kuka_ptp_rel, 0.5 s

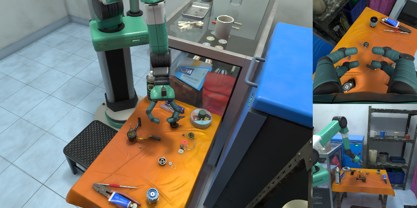R joints -19 51 117 43 -33 76, 629 98 154, 66 -16 -73, -22 -97 2, 29, tips 18 -23 131, 18 23 130, -18 22 131, -18 -22 131. Torso joints 616. Camera 1104 -75 792, -66 20 -72, 29 96 0

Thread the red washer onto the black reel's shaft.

PTP_REL {A1 -6.94, A2 10.45, A3 -15.58, A4 12.56, A5 3.11, A6 -7.48}
GRIP(29.6)
